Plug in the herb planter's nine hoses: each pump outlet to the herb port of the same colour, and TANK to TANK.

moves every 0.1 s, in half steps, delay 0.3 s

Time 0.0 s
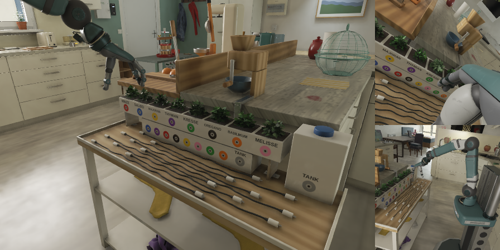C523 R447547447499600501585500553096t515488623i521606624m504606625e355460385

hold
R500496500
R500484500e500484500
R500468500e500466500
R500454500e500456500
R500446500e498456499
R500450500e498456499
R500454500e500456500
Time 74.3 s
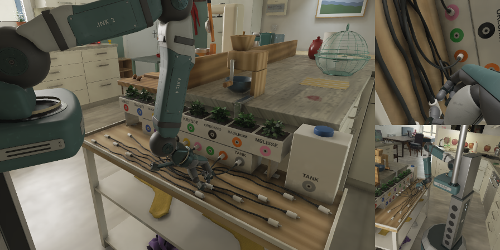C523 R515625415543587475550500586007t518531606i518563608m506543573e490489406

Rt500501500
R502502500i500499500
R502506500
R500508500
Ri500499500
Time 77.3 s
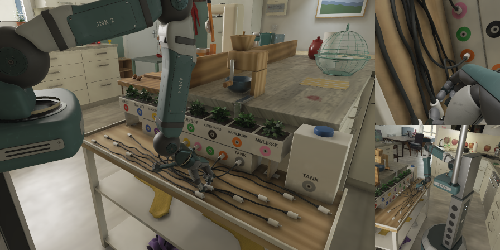C523 R516627415541587472548506588006t517531607i518560607m506544574e490490406

hold
R502508500500500500500t500500499i500496501
Rt501506498i501497499
Rt502516492i503488493m500500498
Rt504527484i505480485m500500497
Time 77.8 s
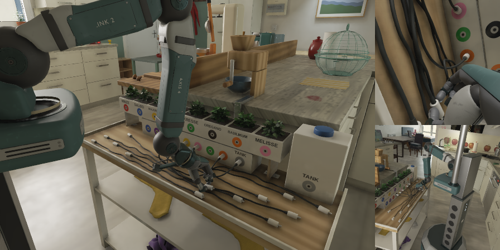C523 R516627415542587472548505588005t517531607i518558607m506544574e490490406

Rt505530479i504475480m500500497
Rt506528481i500477482m500500497
R501502496t507526483i504475482m500500497
R501484496m500500497
R500466498t507526482i505474480m500500497
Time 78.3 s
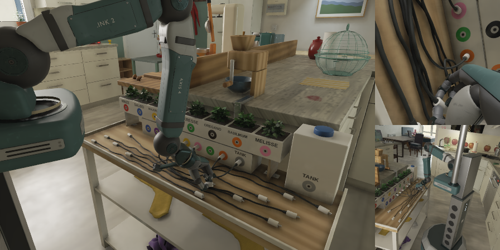C523 R516627415541587472548506588000t514536603i520558606m506544571e490490406

R496454501
R496458501t508527481i506473478m500500497
R498476500
R500492500m500500497
hold
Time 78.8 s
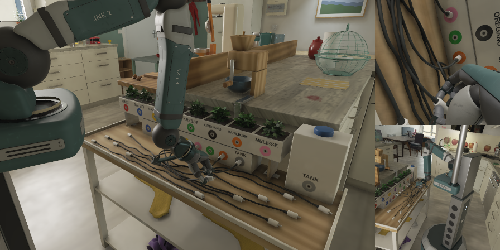C523 R515620415541587472548506588000t513537604i519559608m506544567e488484405

hold
Rm500501499
R500496502498496499500
R500474518486482501500
R499450537474464502500
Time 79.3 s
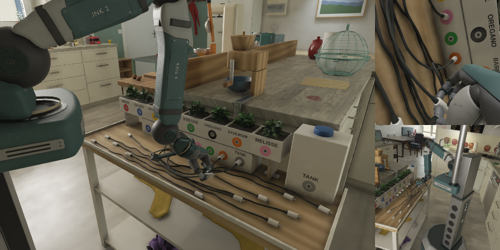C523 R515618415541587472548506588000t514537604i519559608m506544564e487480405

R499448554468454504500
R499464560468450504500
R500480566468450504500
R499492568470450503500
R497500571472448503500
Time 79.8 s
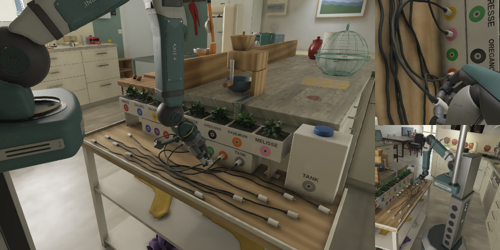C523 R515609423548582468523523594000t514537604i519559608m506545563e480471407

R497506571472448503500
R499516568472448503500
R498530565472448503500
R498552558474448502500
R498566550476452504500
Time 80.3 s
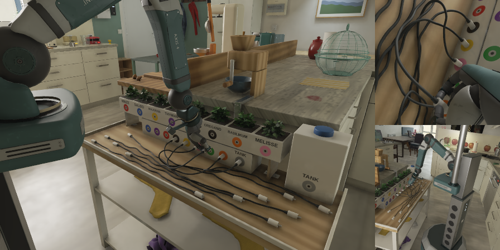C523 R516608441560575472479549585000t513537604i519559608m506545563e473468414

R498550532484468504500
R497520513
R497500503500498500500
hold
hold
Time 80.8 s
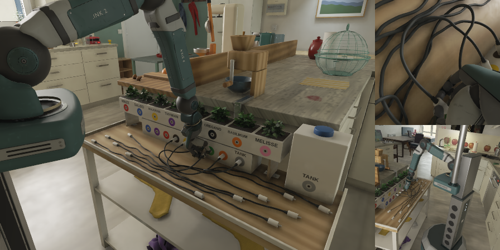C523 R517620453567572482449562560000t513537604i519559608m506545563e473481424

hold
R506498507497500503500
R513498511493498506500
R514498515493498506500
R512498514
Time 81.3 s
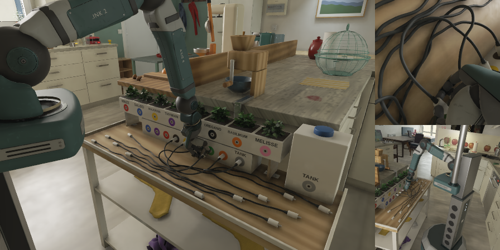C523 R516620453567572482449562560000t513537604i519559608m506545563e473481424

R512498516
R514498513
R511498512
hold
hold
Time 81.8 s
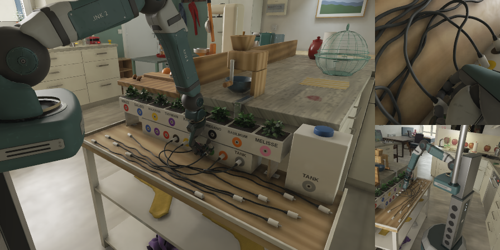C523 R519619456564574480446562557000t514537604i519559608m506545563e474483425

hold
R510496514501494498500
R511494520499488496500
R514492523499488496500
R518492522501492496500
